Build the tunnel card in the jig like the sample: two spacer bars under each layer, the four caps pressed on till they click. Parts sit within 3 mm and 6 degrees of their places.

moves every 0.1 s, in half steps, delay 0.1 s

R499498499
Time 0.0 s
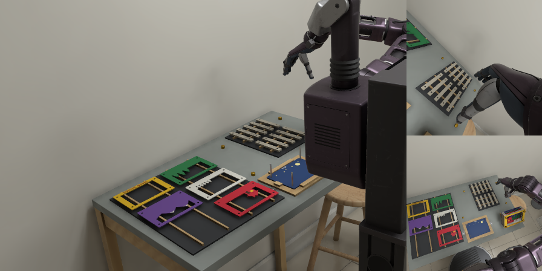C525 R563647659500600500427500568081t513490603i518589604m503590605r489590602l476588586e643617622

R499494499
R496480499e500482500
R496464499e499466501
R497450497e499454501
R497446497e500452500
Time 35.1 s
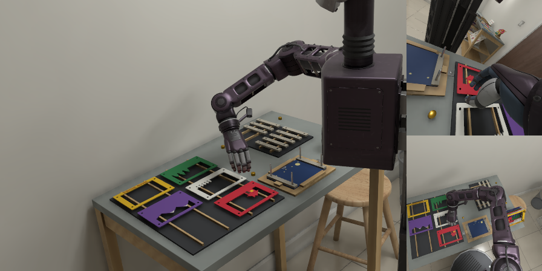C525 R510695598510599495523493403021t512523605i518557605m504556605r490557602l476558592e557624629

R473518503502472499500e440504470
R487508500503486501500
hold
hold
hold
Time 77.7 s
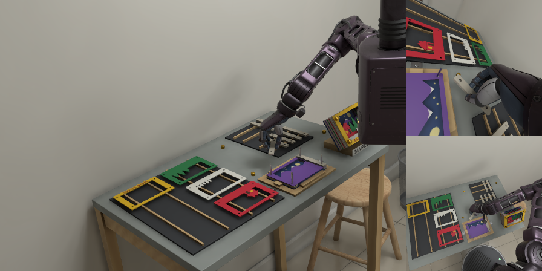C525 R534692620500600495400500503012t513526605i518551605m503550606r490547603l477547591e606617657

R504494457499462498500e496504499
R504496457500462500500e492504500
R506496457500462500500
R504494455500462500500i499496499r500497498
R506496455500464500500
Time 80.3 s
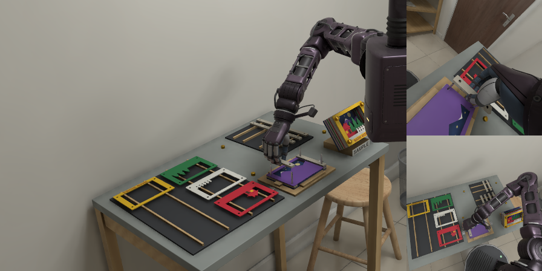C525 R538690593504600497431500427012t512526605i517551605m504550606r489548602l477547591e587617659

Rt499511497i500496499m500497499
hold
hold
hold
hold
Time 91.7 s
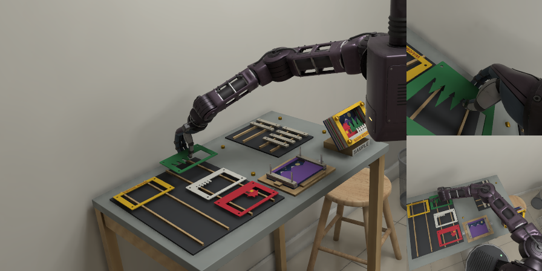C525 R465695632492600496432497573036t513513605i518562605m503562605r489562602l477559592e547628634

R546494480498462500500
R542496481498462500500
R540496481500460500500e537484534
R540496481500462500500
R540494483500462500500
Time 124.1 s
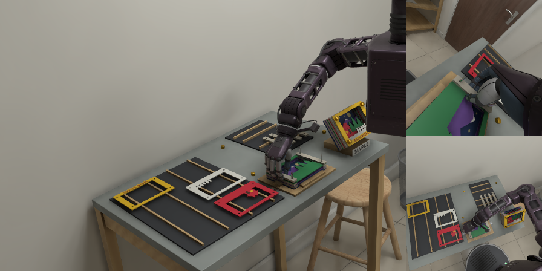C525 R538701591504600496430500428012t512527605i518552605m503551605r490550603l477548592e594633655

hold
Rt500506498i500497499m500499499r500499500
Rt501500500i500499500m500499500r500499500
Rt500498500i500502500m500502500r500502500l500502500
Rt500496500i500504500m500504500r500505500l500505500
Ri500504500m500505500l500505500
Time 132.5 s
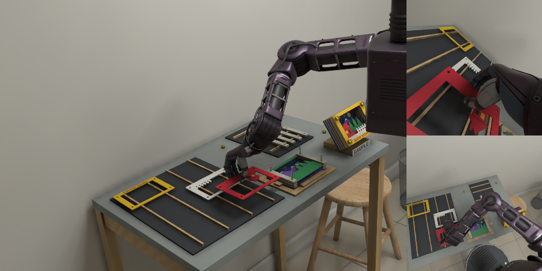C525 R504693581491599495426497568027t513519604i518559605m503559605r489558602l476555592e555621619

R526494507500462500500e521476544
R526496507500462500500e523480542
R526494507500462500500e526488540
R526496507502462499500e533508548
R525496505500462500500e541524552
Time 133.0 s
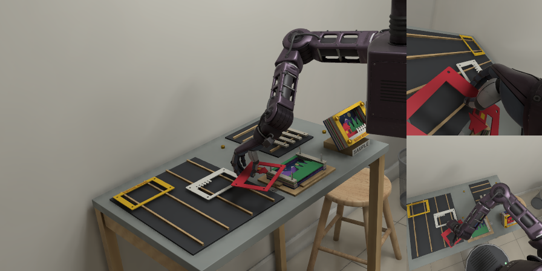C525 R511691583494599492408497538027t513519604i518559605m503559605r489558602l476555592e561615630

R523500506500462500500e538516547
R522496507500462500500
R523496506500462500500
R522496505500462500500
R522498505500462500500
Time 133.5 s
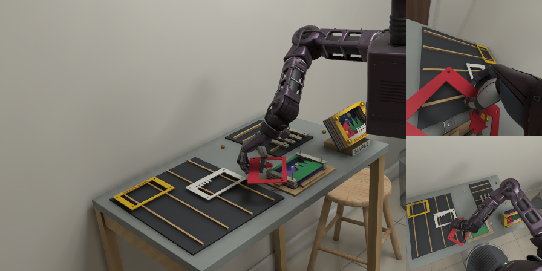C525 R517691585496599491400497504027t513519604i518559605m503559605r489558602l476555592e570617641

R522498505500462500500
R522498505500462500500e517474515
R520496506500462500500e515470512
R520498506500462500500e509466506
R522498505500462500500e507466503
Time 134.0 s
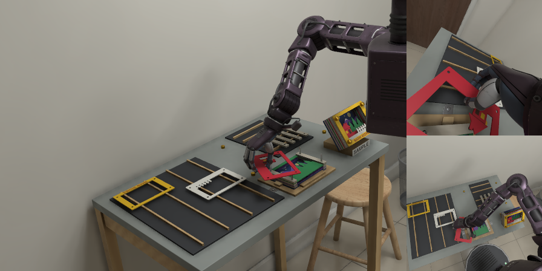C525 R522691587499599490405496469027t513519604i518559605m503559605r489558602l476555592e575611646

R522496505500462500500e501462497
R522500505500462500500
R519498504500462500500
R519498504500462500500t498513497m501497499r501497499
R519498504500462500500
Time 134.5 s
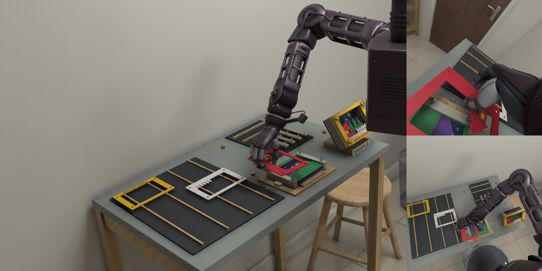C525 R528690589502599490422496438027t513519604i518559605m503559605r489558602l476555592e575602645

R521498503500462500500
R521498503500462500500
R519498504500462500500e498490494
R522498505500462500500
R523498506500462500500
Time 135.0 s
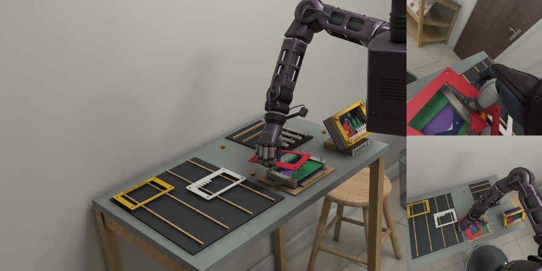C525 R534690590505599491448495415027t512519604i518558605m504559605r490558602l476555592e573596641

R522498505500462500500t501513497r500497499e501502502
R521498503500462500500e499510503
R521498503500462500500e500510504
R521498503498462501500e500512504
R521500503498462501500e507516510
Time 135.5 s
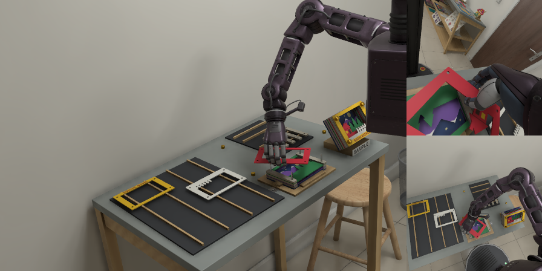C525 R540689593508599493480494402027t512519604i518558605m504559605r490558602l476555592e573597642

R522500505500462500500e508522512
R522500505500462500500e508522512
R522498505500462500500e508524512
R524498504500462500500e508526512
R524500504500462500500e507528510
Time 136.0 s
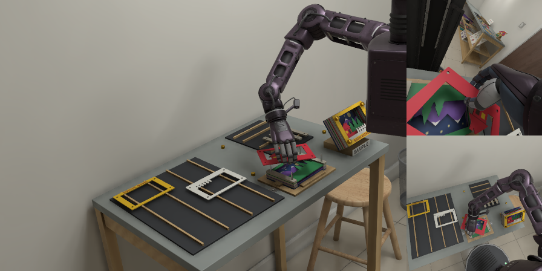C525 R545689595509599495516494401027t512519604i518558605m504559605r490558602l476555592e575602645

R524500504498462501500e505530508
R525500505498464501500e509532511
R525502505500464500500e502522503
R528502506500462500500e496512498
R527502504500462500500
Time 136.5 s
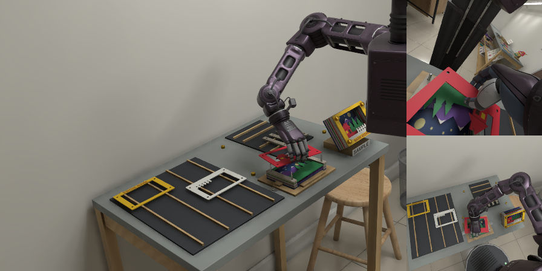C525 R552690597510599497548493413027t512519604i518558605m504559605r490558602l476555592e577609648

R527508504500462500500
R525512505499464498500
R516508502499478498500
R504502500500492500500
R501500497
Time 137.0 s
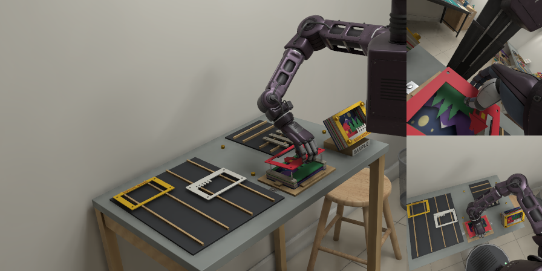C525 R557692598511599499570492429027t512519604i518558605m504559605r490558602l476555592e575611646

Rt502513497m499497499
hold
R502504496503502501500
R504508495504504500500
R504510495504504500500
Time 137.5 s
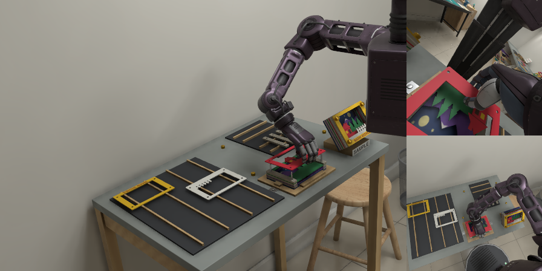C525 R558693598510599500570493428027t514519604i518558605m503558605r490557602l476555592e575611646

R502510496
R501506497t499513497
hold
R501500497
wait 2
R501500497500496500500
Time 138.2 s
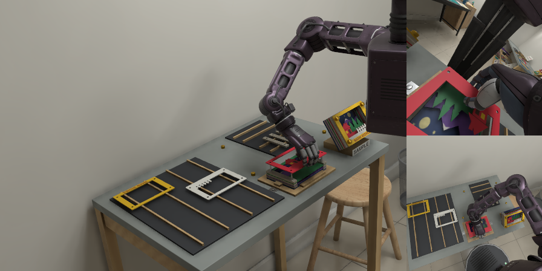C525 R558694598510599502569494427026t513519604i518558605m503558605r490557602l476555592e574612645

R499500498500492500500
R499500498496494498500
R499500498495498496500
R502500499496500498500
hold
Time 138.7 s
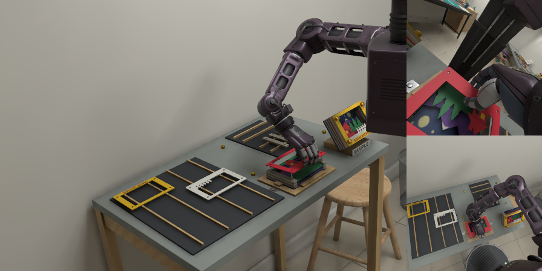C525 R558694598512599500571491430026t513519604i518559605m503558605r490557602l476555592e574613645

hold
hold
R499502498
R499508498
R500516496505502504500
R501522494509502506500e499512498
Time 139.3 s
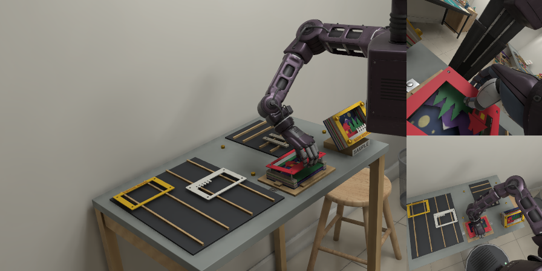C525 R558696598512599499571491430026t513519604i518559605m503558605r490557602l476555592e574614645

R502522496509500506500t498513497e500514500
R502522496509500506500e499516498
R501512497
hold
hold
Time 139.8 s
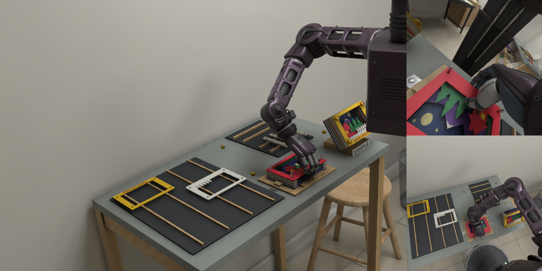C525 R558701598507600506571499429026t512519604i518558605m503558605r490557602l476555592e573616645

hold
Rt500507499i500497500m500499500r500499500
Rt500499500i500499500m500499500r500499500
Rt500498500i500502500m500502500r500502500l500502500
Rt500496500i500504500m500504500r500504500l500505500
Rt500494500i500508500m500508500r500509500l500512500
R501500497i500506500m500506500l500512500
Rt500497500m501504500
hold
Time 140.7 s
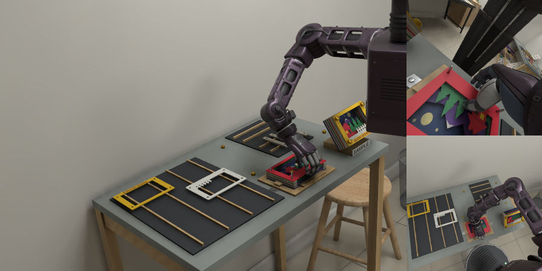C525 R558701598507600506571499429040t513513605i518566606m502565605r489565602l476566592e574616645

R501484497
R501456497
R501450497
R501472497
hold
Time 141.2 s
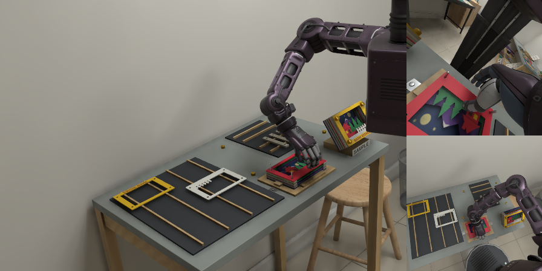C525 R558694598507600506571499429042t513512605i518567606m503567605r489567602l476569592e575612646

hold
hold
hold
R501472497t500507500i499489500m500490501r500490500l501490500
R501442497
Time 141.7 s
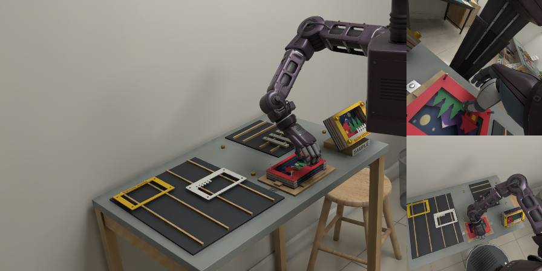C525 R558693598507600506571499429042t513512605i518566606m503566605r489566602l476569592e575611646

R501418497t500506500i500494500m500495500r500495500l500492499
R501408497t500505500i500497500m500497500r500497500
R499406498t500504500l500499500
R501416497t500502499i500497499m500498499
R501448497t500507499i500496499m500497499
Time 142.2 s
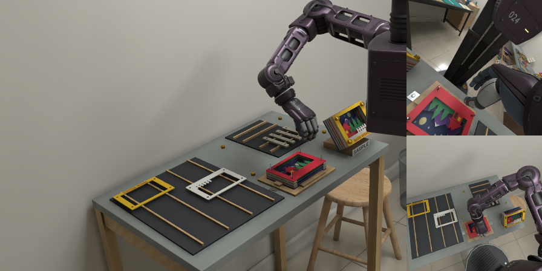C525 R558671598507600506571499429023t513521605i517556606m503557606r489557602l477559592e579599648

Rt500501500i500501500m500499500
hold
Rm500501500
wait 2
R500498496
R499498491496502500500e498496497
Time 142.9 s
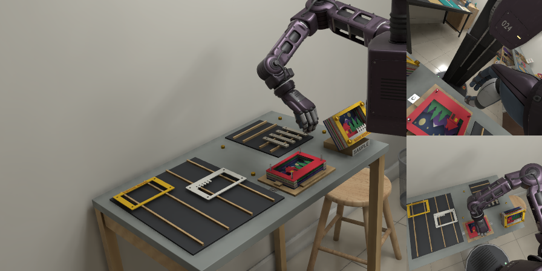C525 R558666598507600506571499429021t513522604i517556605m503556605r489556602l477558592e581595648

R497496481488506500500e504498502
R494494468479510501500e506504506
R489490457472514504500e507508507
R483484449466520506500e507508507
R475478443459526507500e508514509
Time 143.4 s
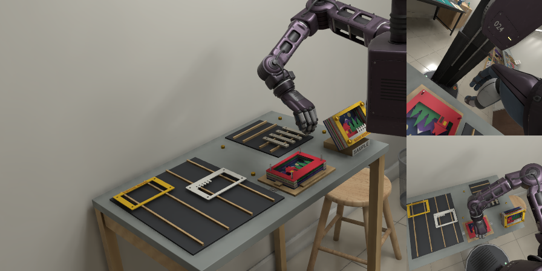C525 R556665592506599491566490425021t513522604i517556605m503556605r489556602l477558592e581596648

R461472440453532509500e509516511
R449466443450540511500e513518513
R434460450451550513500e517518515
R421458466457558514500e521520517
R408462486460566512500e521524517
